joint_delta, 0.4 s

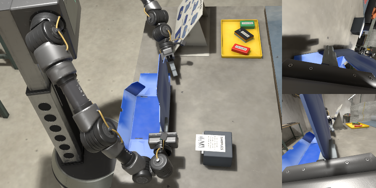R joints 32 48 -87 44 72 84 -81, 452 -364 115, 16 99 0, 98 -16 12, 2. L joints 62 19 -103 82 -15 -2 -42, 533 -51 61, 18 -77 -62, -10 -64 76, 0. Torso joints 834. Base. Camera 422 -1224 1259, -4 67 -75, 99 -6 -11

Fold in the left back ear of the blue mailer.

R494497513498488507495498 L483477501497509474497501
